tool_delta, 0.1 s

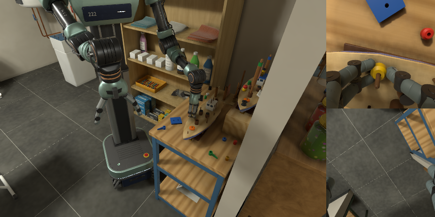R -159 432 512, 0 100 0, 92 0 38, 126, tips 0 -75 146, 12 74 147, -12 74 147. L 175 692 827, 3 100 -7, 46 5 89, 14, tips 0 16 145, 12 -15 146, -12 -15 146. Base. Camera 785, 0 62 79, 100 0 0

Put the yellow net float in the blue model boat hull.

R500500500i500500500m500500500 L500500501500500500495t500499499i500500500m500500500 B500500500
